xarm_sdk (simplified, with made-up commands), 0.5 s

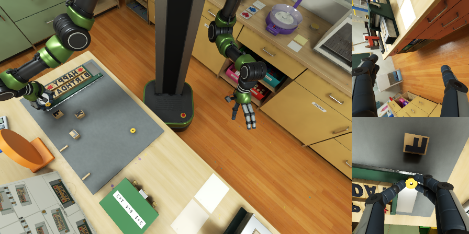R 364 -659 38, 2 -2 -100, 86 -51 3, 16, tips 0 -17 145, 12 15 146, -12 16 146. L 495 294 176, 77 14 -62, -61 -9 -78, 126, tips 0 75 145, 12 -74 147, -12 -74 147. Base. Camera 793 -92 869, -41 10 -91, 2 99 10
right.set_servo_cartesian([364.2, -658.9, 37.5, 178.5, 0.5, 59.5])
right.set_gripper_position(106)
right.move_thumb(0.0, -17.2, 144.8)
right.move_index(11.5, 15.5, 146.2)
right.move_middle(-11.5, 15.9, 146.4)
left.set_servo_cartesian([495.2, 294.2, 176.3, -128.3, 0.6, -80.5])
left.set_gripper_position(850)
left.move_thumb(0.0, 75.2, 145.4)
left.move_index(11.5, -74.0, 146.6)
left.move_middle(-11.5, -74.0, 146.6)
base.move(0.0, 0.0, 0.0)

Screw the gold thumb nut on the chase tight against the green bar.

right.set_servo_cartesian([363.3, -660.3, 47.8, 178.0, -0.1, 78.8])
right.set_gripper_position(158)
right.move_thumb(0.0, -21.6, 144.8)
right.move_index(11.5, 19.5, 146.6)
right.move_middle(-11.5, 20.2, 146.5)
left.set_servo_cartesian([495.1, 294.2, 176.4, -128.3, 0.6, -80.5])
left.move_index(11.5, -74.1, 146.5)
left.move_middle(-11.5, -74.1, 146.5)
base.move(-0.1, 0.0, 0.0)
